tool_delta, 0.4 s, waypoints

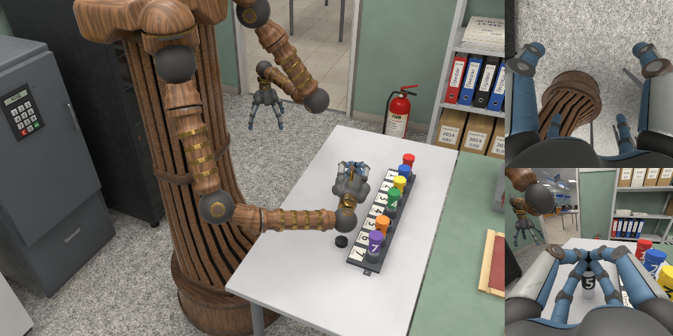R 318 1003 1268, 30 0 95, 68 70 -21, 13, tips 0 -17 177, 16 0 176, 0 15 176, -16 -1 177. L 0 1186 1953, 0 100 0, 77 0 63, 195, tips 0 110 179, 110 0 179, 0 -110 179, -110 0 179. Base. Camera 1937, -4 61 79, 100 6 0

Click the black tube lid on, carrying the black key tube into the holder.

R500501501500501501514t500493502i508500503m500507503r492501503 L500500500500500500500 B500500500
